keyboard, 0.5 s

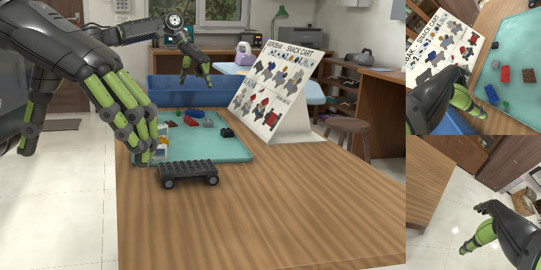R -111 133 366, 1 100 0, 100 -1 -4, 96, tips 15 -12 123, 21 106 124, 4 106 125, -13 107 122, -28 104 102. L -19 259 1380, 1 100 0, -85 1 52, 71, tips 15 12 123, 15 -105 124, 6 -43 75, -10 -40 66, -22 -39 59. Base. Camera 1180, 1 31 95, 100 -2 0

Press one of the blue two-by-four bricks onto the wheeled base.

L> d1 f8 s1 x11 thumb 0 -8 1 index 0 10 1
